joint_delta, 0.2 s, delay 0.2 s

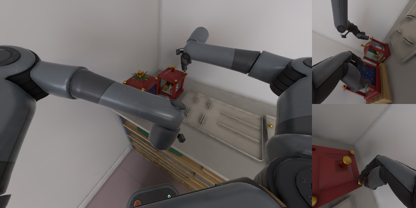R joints 82 70 -77 89 67 -64 47, 716 -312 189, -1 -13 -99, 100 -8 0, 0, tips 17 42 123, 24 53 125, 6 49 123, -13 41 63. L joints 103 30 -86 123 -150 97 -98, 457 -85 146, 61 21 -76, -74 48 -46, 17, tips 17 -23 124, 25 -69 125, 6 -44 75, -13 -40 67. Torso joints 544. Base. Camera 129 -15 519, 68 -13 -72, -18 -98 0

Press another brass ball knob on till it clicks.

R541387488369511488478500t499502499i500497499m500501501r500500498 L500500499500499500501499t500500499i500500500m500500500r500501500 B500500500
